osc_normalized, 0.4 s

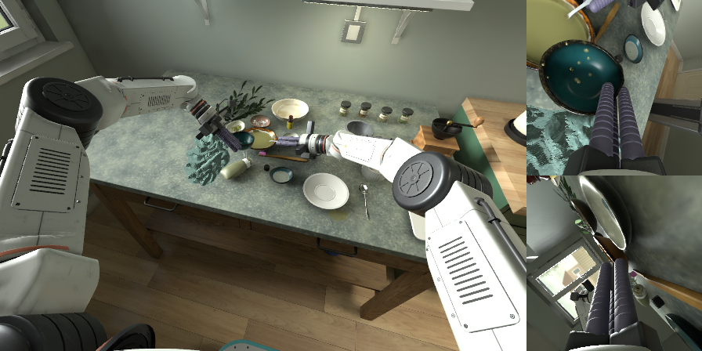R 819 140 41, 25 90 -35, 18 -40 -90, 8. L 711 274 79, -11 -72 -68, -54 -53 65, 10. Camera 134 23 650, 63 17 -76, 26 -96 0

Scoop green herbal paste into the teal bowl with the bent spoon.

[0.000, 0.000, 0.000, 0.000, 0.000, 0.000, 1.00, 0.000, 0.000, 0.000, 0.000, 0.000, 0.000, 0.99]
